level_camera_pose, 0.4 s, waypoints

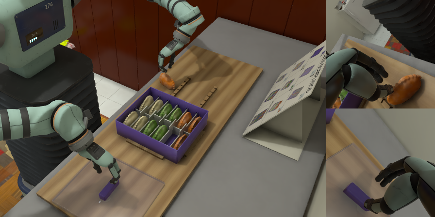R -146 739 529, 0 100 0, 86 0 -51, 36, tips 13 15 104, 18 64 105, 4 63 105. L 22 740 1020, 0 100 0, 80 0 60, 14, tips 13 -26 104, 18 -53 106, 3 -53 105. Base. Camera 842, 1 68 73, 100 -1 0
R464685382500600500586500449036t500500500i500500500m500500500 L506685505500600500580500560014t500500500i500500500m500500500 B500500500

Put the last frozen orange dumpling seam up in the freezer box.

L506690505500600500579500561014
